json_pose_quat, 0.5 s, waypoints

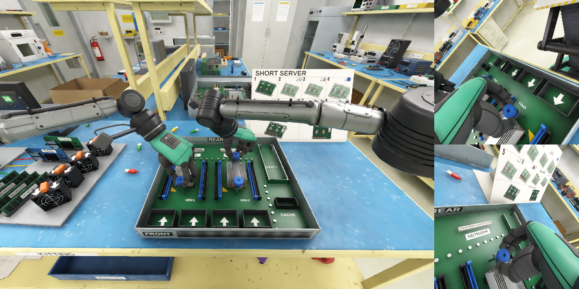R 554 -59 85, 0 0 -100, 61 -79 0, 19, tips 16 28 124, 25 63 125, 5 62 125, -10 43 56, -22 42 51. L 451 101 84, 1 -1 -100, 37 93 -1, 20, tips 12 -28 125, 23 -63 126, 6 -63 125, -10 -43 56, -22 -41 51. Base. Camera 158 0 432, 79 0 -61, 0 -100 0
{"right": {"position": [0.554, -0.059, 0.085], "rotation": [0.001, 0.947, 0.322, 0.000], "gripper": 0.019, "thumb": [0.016, 0.028, 0.124], "index": [0.025, 0.063, 0.125], "middle": [0.005, 0.062, 0.125], "ring": [-0.010, 0.043, 0.056], "little": [-0.022, 0.042, 0.051]}, "left": {"position": [0.451, 0.101, 0.084], "rotation": [0.006, 0.187, 0.982, -0.005], "gripper": 0.020, "thumb": [0.012, -0.028, 0.125], "index": [0.023, -0.063, 0.126], "middle": [0.006, -0.063, 0.125], "ring": [-0.010, -0.043, 0.056], "little": [-0.022, -0.041, 0.051]}, "base": [0.000, 0.000, 0.000]}

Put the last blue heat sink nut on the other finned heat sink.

{"right": {"position": [0.556, -0.058, 0.085], "rotation": [0.000, 0.696, 0.718, -0.001], "gripper": 0.029, "thumb": [0.016, 0.023, 0.124], "index": [0.025, 0.067, 0.125], "middle": [0.005, 0.067, 0.125], "little": [-0.021, 0.041, 0.051]}, "left": {"position": [0.452, 0.100, 0.086], "rotation": [0.001, -0.278, 0.961, -0.006], "gripper": 0.030, "thumb": [0.015, -0.024, 0.124], "index": [0.023, -0.070, 0.126], "middle": [0.006, -0.068, 0.125], "ring": [-0.010, -0.041, 0.060], "little": [-0.022, -0.040, 0.054]}}
